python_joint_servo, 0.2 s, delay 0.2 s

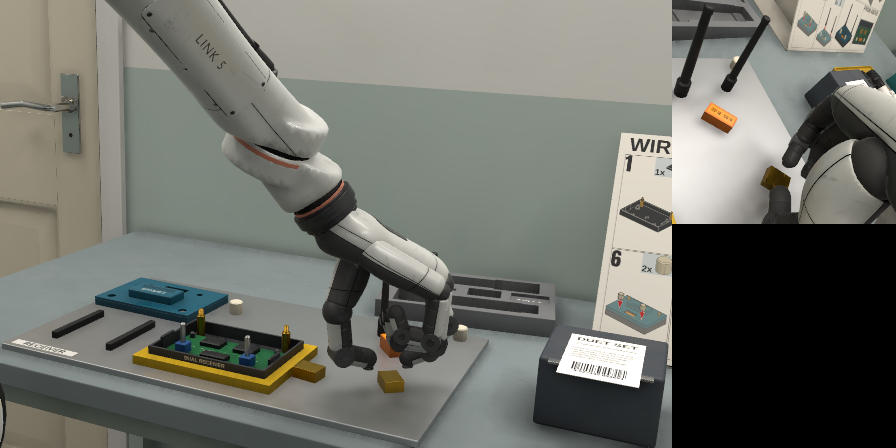R joints 15 4 124 -60 42 73, 536 -217 28, -1 0 -100, 46 -89 0, 12, tips 24 43 154, 25 90 157, 9 61 105, -14 57 94, -31 56 84. Torso joints 371. Base. Camera -298 -369 396, 94 25 -24, 26 -96 4
arm.servo_j([0.264, 0.073, 2.161, -1.054, 0.732, 1.279])
arm.gripper.move(0.012)
arm.move_thumb(0.024, 0.043, 0.154)
arm.move_index(0.025, 0.090, 0.157)
arm.move_middle(0.009, 0.061, 0.105)
arm.move_ring(-0.014, 0.057, 0.094)
arm.move_little(-0.031, 0.056, 0.084)
torso.move(0.371)
base.move(0.000, 0.000, 0.000)

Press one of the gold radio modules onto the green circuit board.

arm.servo_j([0.264, 0.075, 2.166, -1.061, 0.727, 1.291])
arm.move_thumb(0.024, 0.043, 0.155)
arm.move_index(0.024, 0.090, 0.156)
arm.move_middle(0.008, 0.062, 0.105)
arm.move_little(-0.030, 0.056, 0.084)
